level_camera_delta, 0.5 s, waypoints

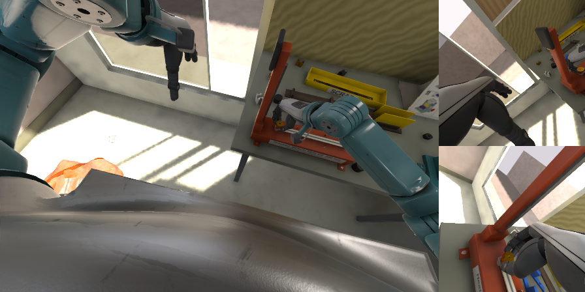R 208 477 315, -2 100 7, -33 -8 94, 17, tips 13 29 124, 24 61 126, 6 61 125. L -77 252 292, 0 100 0, -24 0 -97, 96, tips 15 12 123, 21 -106 124, 4 -106 125. Base. Camera 1360, 0 90 43, 100 0 0

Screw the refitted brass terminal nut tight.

R501500501502620500485t504510497i499494498m500498499 L500500500 B500500500
